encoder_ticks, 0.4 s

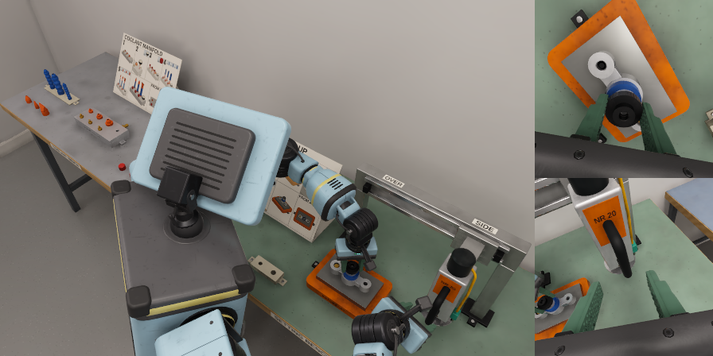R joints 114 76 -95 133 61 -58 -129, 466 -280 314, 75 21 -63, 28 -96 1, 56. L joints 97 10 -98 82 -91 81 -35, 467 2 113, 0 0 -100, -96 29 0, 40. Torso joints 508. Base. Camera 13 -618 1248, 21 67 -71, 94 -33 -3
3350,2909,971,3562,2745,1390,580,56,3154,2161,931,2976,1008,2973,1651,40,508,0,0,2048

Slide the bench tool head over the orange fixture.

3350,2909,971,3560,2745,1391,579,56,3151,2161,935,2969,1011,2973,1073,34,508,0,0,2048
